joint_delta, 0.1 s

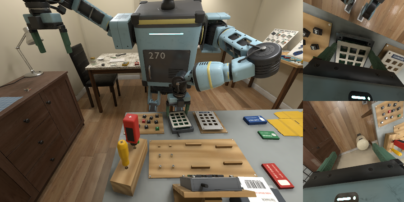R joints 2 126 25 102 125 -88 24, 407 -414 401, 0 0 -100, 0 100 0, 110. L joints 100 25 -118 127 69 -68 124, 267 84 35, -7 -2 -100, -29 96 0, 96. Torso joints 476. Base. Camera 901 62 510, -83 -16 -53, -17 98 -3

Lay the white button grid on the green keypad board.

R501500500500500500500500 L516504502501534512484494
